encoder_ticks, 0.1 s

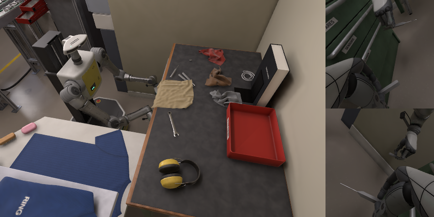R joints 38 6 -49 63 60 -56 -63, 593 74 267, 14 2 -99, -14 99 0, 0, tips 18 41 123, 19 62 124, 7 48 68, -11 47 60. L joints 8 22 -1 86 47 -64 -54, 567 363 267, 8 7 -99, -67 75 0, 0, tips 18 -40 123, 19 -62 124, 7 -49 68, -11 -46 61. Torso joints 374. Base. Camera 911 -971 1820, -14 61 -78, 98 21 -1
2475,2114,1494,2764,2731,1416,1335,0,18,41,123,19,62,124,7,48,68,-11,47,60,2134,2294,2039,3024,2581,1317,1433,0,18,-40,123,19,-62,124,7,-49,68,-11,-46,61,374,0,0,2048

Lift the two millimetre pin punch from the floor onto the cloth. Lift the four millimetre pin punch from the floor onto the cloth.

2475,2110,1493,2752,2734,1422,1327,0,18,48,120,21,54,120,7,48,69,-11,47,60,2135,2293,2038,3016,2582,1323,1428,0,15,-49,119,20,-55,120,7,-48,68,-11,-46,61,399,0,0,2048
